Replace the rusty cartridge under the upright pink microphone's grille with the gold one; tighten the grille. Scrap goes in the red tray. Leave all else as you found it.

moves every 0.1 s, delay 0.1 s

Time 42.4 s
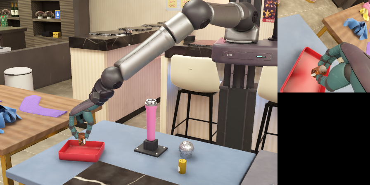C516 R447619525500600500402500521016t514529624i524561625m507560625r490543556l478542551e545517538

R501520502
R501525502
R501521501
R501512501
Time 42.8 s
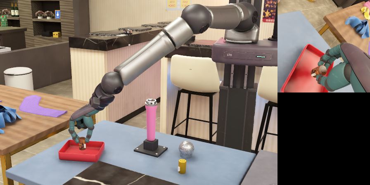C516 R447625525500600501402500521016t514529624i524561625m507560625r490543556l478542551e545522539

R501505501t503520493i497488496
R501501501499500500500
hold
hold
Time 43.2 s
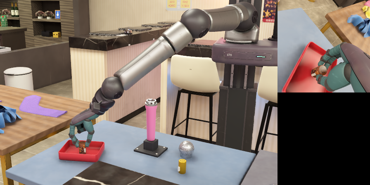C516 R447628525500600500402500521016t515529624i524561625m507560625r490543556l478542551e545524539

R501500501t502515495i499491497m499494497
R501499501t501505499i500497499m500498499
Rt500499500i500501500m500501500
R501497501t500497500i499503500m501503500
R501487501t500496500i499505500m500505500
R503475500t500484500i500518500m500520500r500498503l501498504
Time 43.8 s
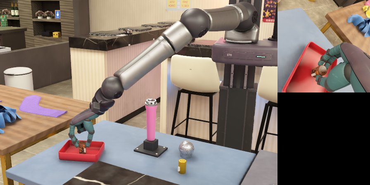C516 R447628525500600500402500521020t515527624i524563625m507562625r490543556l478542551e544524539

R512466496500503500500t500483500i500520500m500521500r500496505l500499503
R525466491500506500500t500487500i500515500r500499505l501498506
R544472483500510500500r500499503l500500503
R560479477500513500500i500501500m500501500r500500502l500500503
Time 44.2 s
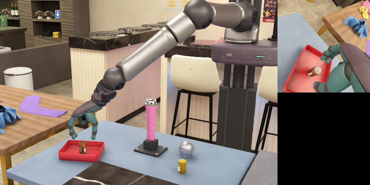C516 R450618524500600500403500524057t515511624i523583625m507583625r490540560l478540555e548515536

R571487473500516500500r500500502l500500502
R575493472501518500500r500500502
R576498472501519500500r500500502
R576501472500520499500r500500502l501500501
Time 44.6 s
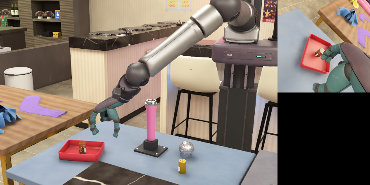C516 R472613515500600499408500540060t515509624i523584625m507584625r490541563l478540558e569510524

R576503472500520499500r500500502
R576505472500520499500
R576507472501519500500l500499501
R575508472500518500500
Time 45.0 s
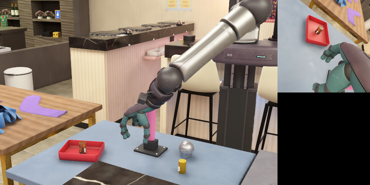C516 R498613504500600499420500560060t515509624i523584625m507584625r490540565l479540559e589512518

R571508474500516500500
R564508477500514499500
R551507481500510499500
R536505487500506499500
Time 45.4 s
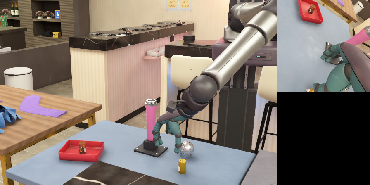C516 R522616494499600499434500575060t515509624i523584625m507584625r490540566l478539560e604515516

R520503493500503499500
hold
hold
hold
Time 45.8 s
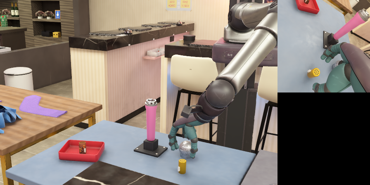C516 R532618491500600500438500579060t515509624i523584625m507584625r490540566l478539560e609516516

hold
hold
R499500501
R498500501
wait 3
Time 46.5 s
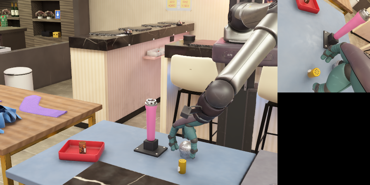C516 R532618490500600500438500579060t515509624i523584625m507584625r490540566l478539560e608516516

R500503502t500507500i500494500m499494500
R500507504t500513500i500488500m499488500
R500515505t500513500i500488500m500488500
R500519505t500511500i500488500m500489500
R500521504t500509500i500488500m500489500
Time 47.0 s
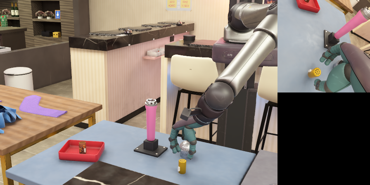C516 R532620491500600500438500579039t515520624i523573626m506574625r490540566l478539560e608517516

R499519503t500509500i500495500m500490500
R499514502t500508500i500494500m500495500
R499509501t500503500m500497500
Rt501506498i500495498m500497498l500500499
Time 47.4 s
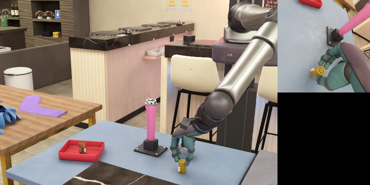C516 R532627492500600500438500579019t515529625i524564626m506563625r490540566l478539560e607522516

Rt502515495i499492497m500492497r500500497l501500497
R500501501t503525491i498488496m499489495
Rt503518494i498491497m500492497r500500497l501501497
Rr500500497l501501497
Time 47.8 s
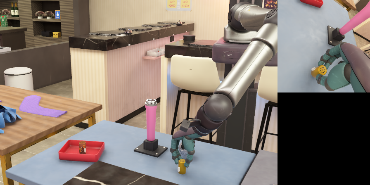C516 R532628492500600500438500579017t515530624i524562625m506562625r490540563l479539557e606523516

Rt503520493i498490496m500491496
Rt503522492i498488496m499490496r500500497l500500498
Rt503525490i498487495m499489495r500500497l500500498
Rl500500498
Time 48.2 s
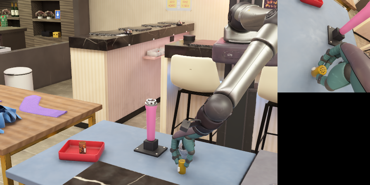C516 R532628492500600500438500579016t515531624i524562625m506561624r490540560l479540554e607523516

Rr500501498l500501498
Rt503524491
R500498501500499500500
R500488501500496500500r499501499l500501499
R499475502500489500500t502521492i498488496m500490496
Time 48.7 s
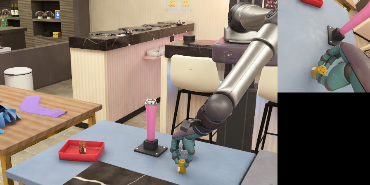C516 R532628492500600500438500578016t515531624i524562625m506561624r490541557l479541552e607523516

R498459503498474498500t501516495i498491497m500493497
R497449504496459495500r500501499
R495445507495448491500t502519494i498490497m500491497
R493447509495443487500t503522492i498488496m500490496r500501499
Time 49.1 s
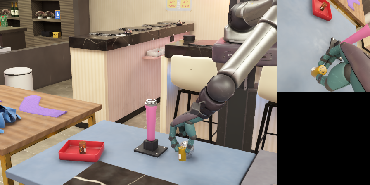C516 R531614492504600498416505553017t515530624i523562625m506562624r490542556l478541551e612509517

R491452511497442484500t503525490i498487495m500489495
R490456511499442482500
R490458511502441483500
R489458512504440485500t503524491i498487496
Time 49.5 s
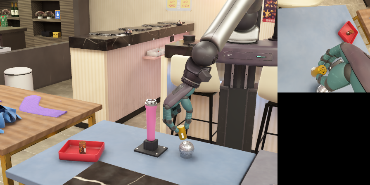C516 R530598496524597504404524488016t515531623i524562625m507562625r490543556l478541551e595477529

R489458514504438490500
R488459516503438494500
R488462520500438498500
R488465523497438501500
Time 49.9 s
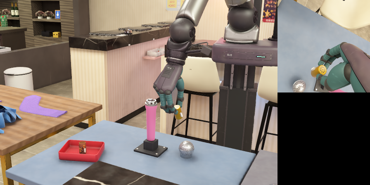C516 R526584502523593528439536429016t515531623i524562625m507562625r490543556l478541551e567461553

R487469527491439502500
R486472530487442501500
R484476534484443498500
R482479537483444496500
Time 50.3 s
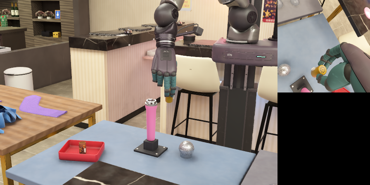C516 R521574511499596526501526404016t515531623i524562625m507562625r490543556l478541551e551457578

R478485541484443493500
R474492545485442490500
R475505543489444490500
R478519537494449491500
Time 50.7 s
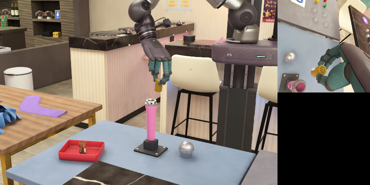C516 R513569524495600505564507424016t515531623i524562625m507562625r490543556l478541551e535468604

R487528525498462494500
R495529514500477496500
R500521506501489498500
Rt502519493i498489496m499490495
